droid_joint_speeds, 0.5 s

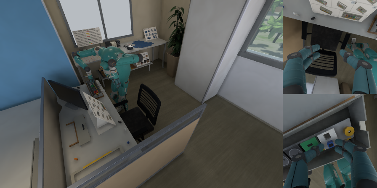R joints 76 62 -89 131 -111 75 39, 301 -185 813, -1 -5 -100, -65 -76 5, 27, tips 0 -24 145, 12 21 147, -12 20 147. L joints 128 107 -107 99 -71 97 -83, 370 485 1118, 1 0 -100, -16 -99 0, 51, tips 0 35 146, 12 -33 147, -12 -34 146. Torso joints 478. Base. Camera 934 1277 1815, -57 -48 -66, -63 78 -3

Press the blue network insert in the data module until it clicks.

[0.04, 0.07, 0.04, 0.07, 0.07, 0.03, 0.00, 0.78, 0.000, 0.009, 0.000, 0.000, 0.000, 0.000, 0.000, 0.000, 0.000, 0.00, 0.00, 0.00, 0.01, 0.00, 0.00, 0.00, 0.59, 0.000, 0.000, 0.000, 0.000, 0.000, 0.000, 0.000, 0.000, 0.000, 0.000, 0.000, 0.000, 0.000]
